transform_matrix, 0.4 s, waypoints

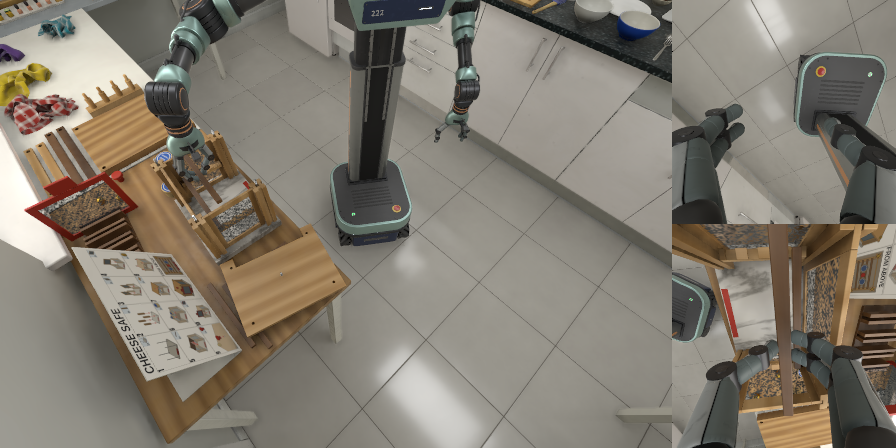R 429 -625 1031, 5 -8 -100, 51 -85 10, 11, tips 0 -14 146, 12 14 146, -12 14 146. L 112 289 711, 0 0 -100, 0 -100 0, 90, tips 0 54 145, 12 -53 147, -12 -53 147. Base. Camera 1066 -314 1734, -51 5 -86, 14 99 -2
right matrix: 0.858 0.510 0.051 0.429 0.513 -0.854 -0.082 -0.625 0.002 0.096 -0.995 1.031; gripper: 0.011; thumb: 0.000 -0.014 0.146; index: 0.012 0.014 0.146; middle: -0.012 0.014 0.146
left matrix: 1.000 0.001 0.001 0.112 0.001 -1.000 0.003 0.289 0.001 -0.003 -1.000 0.711; gripper: 0.090; thumb: 0.000 0.054 0.145; index: 0.012 -0.053 0.147; middle: -0.012 -0.053 0.147
base: 0.000 0.000 0.000

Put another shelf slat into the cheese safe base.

right matrix: 0.858 0.511 0.052 0.429 0.513 -0.854 -0.085 -0.626 0.001 0.100 -0.995 0.981; gripper: 0.000; thumb: 0.000 -0.004 0.142; index: 0.012 0.007 0.144; middle: -0.012 0.006 0.144
left thumb: 0.000 0.054 0.146
